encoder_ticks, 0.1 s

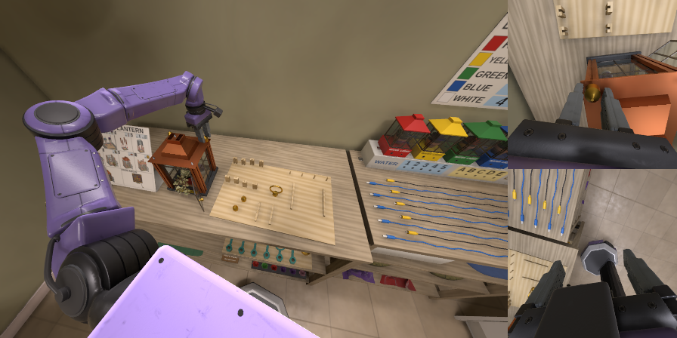R joints 167 17 -22 85 17 -91 48, 462 -479 400, 0 0 -100, -71 -71 0, 94. L joints 131 61 39 79 82 96 -113, 538 473 230, 0 0 -100, -100 2 0, 30. Torso joints 842. Base. Head 26 50. Camera 119 34 693, 58 28 -77, 44 -90 0
3946,2239,1793,3012,2238,1010,2600,94,3537,2737,2488,2944,2984,3144,764,30,842,0,0,2048,2345,2617

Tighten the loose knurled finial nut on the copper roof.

3946,2239,1793,3012,2238,1011,2600,94,3523,2745,2518,2941,2961,3165,1161,30,842,0,0,2048,2345,2617
